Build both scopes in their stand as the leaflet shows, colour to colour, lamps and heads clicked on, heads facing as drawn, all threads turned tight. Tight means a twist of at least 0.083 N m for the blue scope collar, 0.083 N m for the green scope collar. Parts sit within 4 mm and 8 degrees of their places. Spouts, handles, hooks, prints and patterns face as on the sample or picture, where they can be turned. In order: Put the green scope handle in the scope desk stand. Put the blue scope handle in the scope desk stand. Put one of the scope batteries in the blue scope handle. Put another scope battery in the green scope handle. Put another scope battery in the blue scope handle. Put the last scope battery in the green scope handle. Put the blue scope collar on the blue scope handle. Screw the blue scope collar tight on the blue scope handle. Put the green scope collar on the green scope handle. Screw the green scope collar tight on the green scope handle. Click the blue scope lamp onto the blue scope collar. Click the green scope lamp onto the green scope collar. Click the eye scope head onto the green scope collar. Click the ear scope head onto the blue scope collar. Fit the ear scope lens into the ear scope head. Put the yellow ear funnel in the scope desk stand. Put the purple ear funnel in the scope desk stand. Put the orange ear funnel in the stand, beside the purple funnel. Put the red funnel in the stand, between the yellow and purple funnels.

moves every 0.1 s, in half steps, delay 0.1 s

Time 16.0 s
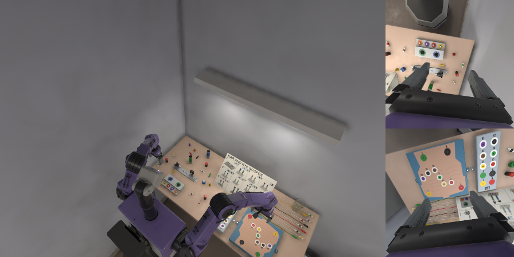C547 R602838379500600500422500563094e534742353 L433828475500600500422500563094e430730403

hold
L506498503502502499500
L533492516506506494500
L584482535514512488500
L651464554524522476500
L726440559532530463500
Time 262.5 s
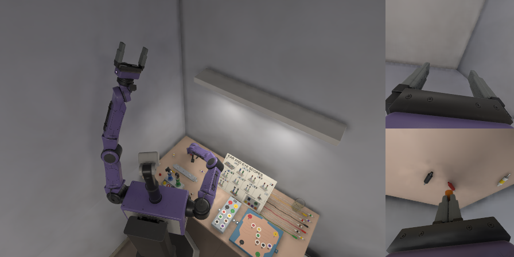C547 R495883533491585552402501482006e535797442 L443604455538412530566548558094e396728415

R472494429e523460488
R477496449498494501500
R486500469
hold
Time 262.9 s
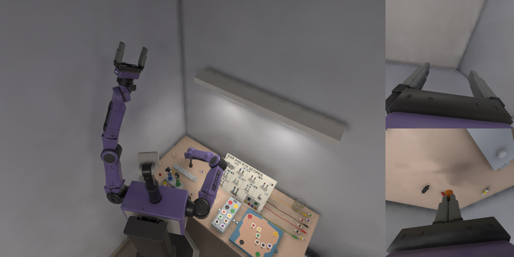C547 R490882522488585551403500478006e539788439 L443604455538412530566548558094e396728415

R497500495
hold
hold
hold
B496500496
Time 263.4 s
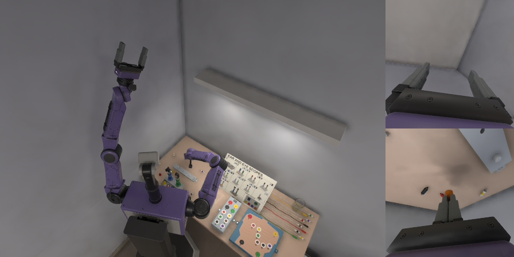C547 R490882521488585551403500477006e539788439 L443604455538412530566548558094e396728415

B485500485
B474501473
R503494492 B472501471
B483500482
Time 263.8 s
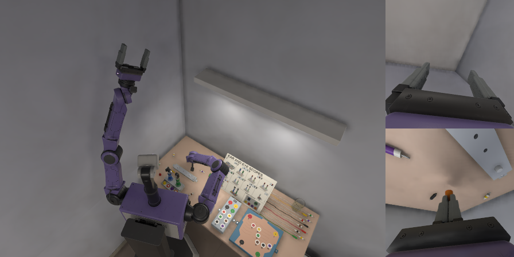C547 R498882509492585552401500484006e542788424 L447604447540412527569548554094e397728410

R500500500
hold
hold
hold
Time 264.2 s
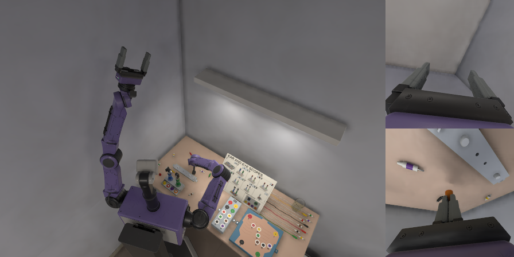C547 R499883508492585551401500484006e542788422 L447604446540413527570549553094e397728409

hold
R500492491
hold
hold
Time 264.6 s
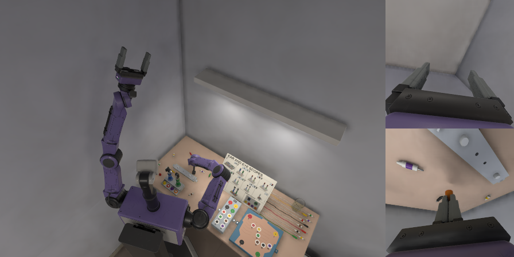C547 R499882507492585552401500484006e542788422 L447603443540412527570548553094e398728409

hold
hold
hold
hold
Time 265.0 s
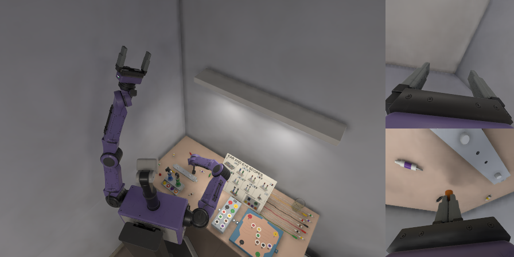C547 R499883508492585552401500484006e542788422 L447604446540412527570548553094e397728409

hold
R508500480500498500500
R518498457
R531496422500494500500
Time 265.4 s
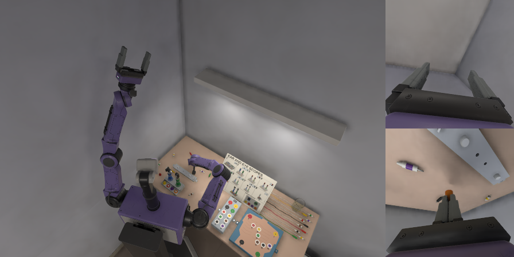C547 R499883506492585552401500484006e543787422 L447604446540412527570548553094e397728409

R541494397500494500500
R547496380498492501500e588478431
R546496374498492501500
R540498370498490501500
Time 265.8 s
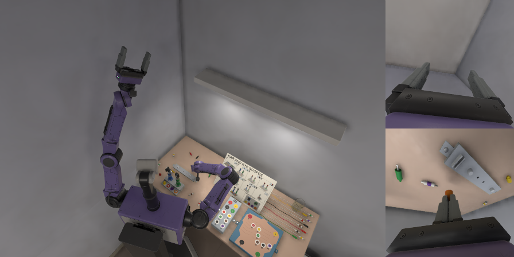C547 R506882490490585552402500481006e553782415 L447604445540412527570548553094e397728409

R528498368500490500500
R502496368500488500500
R475494371500488500500
R438494386500488500500
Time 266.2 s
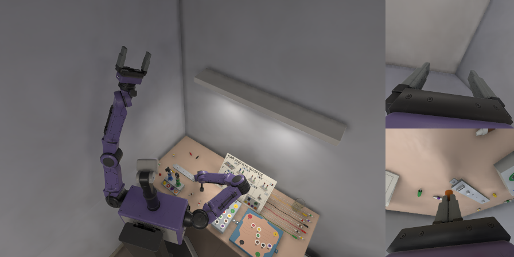C547 R510881469487585551403500475006e567782400 L447604445540412527570548553094e397728409

R409496405500488500500
R387496431500488500500
R374496449500488500500
R368496459500490500500
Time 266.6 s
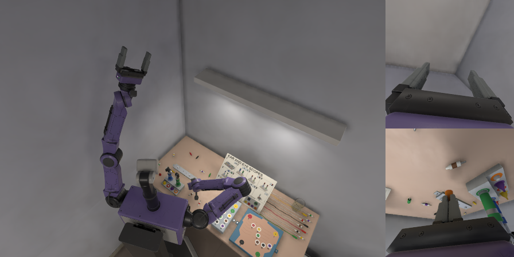C547 R496880454484585550405500469006e569784399 L447604445540412527570548553094e397728409

R365496463500490500500
R376498466
R392502471498492501500
R422510480
